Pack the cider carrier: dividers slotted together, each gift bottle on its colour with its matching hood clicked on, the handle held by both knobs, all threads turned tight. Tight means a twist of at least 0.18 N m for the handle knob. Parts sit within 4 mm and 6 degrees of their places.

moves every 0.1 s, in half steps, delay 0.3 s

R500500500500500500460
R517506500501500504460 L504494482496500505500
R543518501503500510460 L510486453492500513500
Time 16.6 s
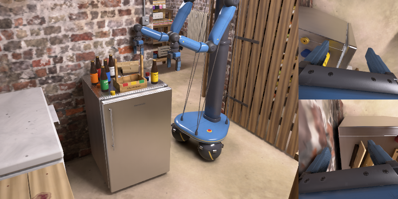C526 R477667811500600500560500420094e551632830 L546667715500600500560500420094e618632741

R570518508502500516500 L521476426488500518500
R589510517500500520500 L528464408485500521500
R595498525495500521460 L533458405486500518500
R591486530491500519460 L533454409488500514500
R574482528491498514468 L525460425488500511500
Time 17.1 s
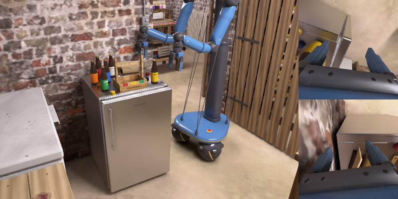C526 R488670813491600501560506420076e563636832 L549663703490599493560501420094e622633739

R554486523493498510500 L516470444491500509500
R529492513496500505500 L510482466495500504500
R511498505
R500500500
hold
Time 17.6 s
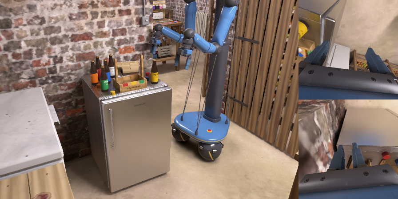C526 R509666819476597494559510420022e593640841 L556652682478596484560500420094e626634734

L501500502
hold
hold
L503498500
hold
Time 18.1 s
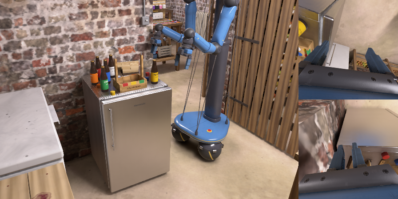C526 R509666820476597494559510420022e595640841 L556652681478596484560500420094e626633733

L500500500
hold
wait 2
B504501504
B510504510
B517506517
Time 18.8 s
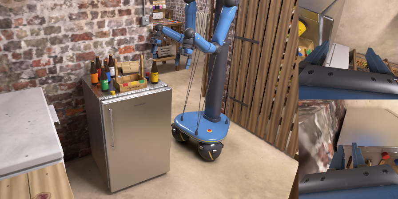C526 R509666819476597494559510420022e595640841 L557652681478596484560500420094e626634733

B523508522
B528510527
B531511530
B533512533
B534512534
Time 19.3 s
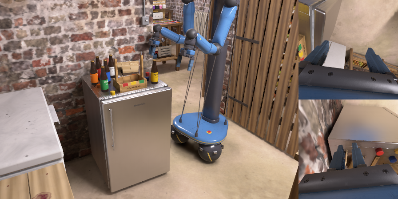C526 R503666802476597492564510424022e587640829 L560652667479596482565500424094e625634724

B533512534
B531512531
B528511528
B525509525
B519507520
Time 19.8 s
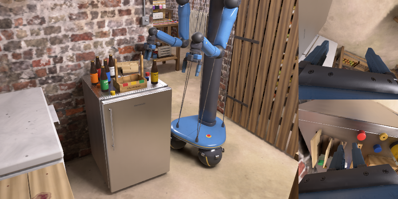C526 R495666767478597490574510433022e574640806 L568652641482596480574500433094e626634706

B513505514
B507502507
hold
hold
hold
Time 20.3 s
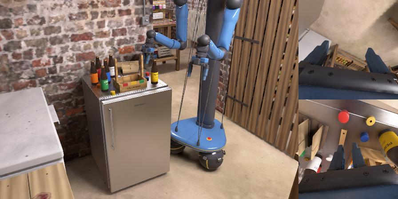C526 R492666749478597489578510438022e570640794 L574653628483596479579500438094e628634697

hold
hold
hold
hold
hold
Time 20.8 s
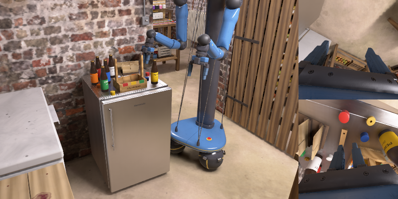C526 R492666750478597488578510438022e569640794 L574652629483596478579500438094e627634697

hold
R478494518495512504500
R453488537490524507500
R433484551489532508500
R422484559488540511500
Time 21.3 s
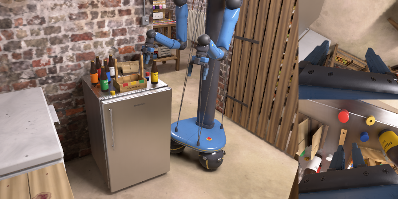C526 R490666751477597488575510435022e569640793 L574652629483596478579500438094e627634697

R418486564485542513500
R418488567485542513500
R422500566485540511500
R431512558485538511500
R452526542490528510500
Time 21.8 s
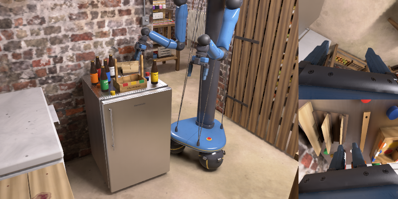C526 R470662768462592486546505411022e564640790 L574652629483596478579500438094e627634697

R472530525495516506500
R490520510
hold
hold
hold
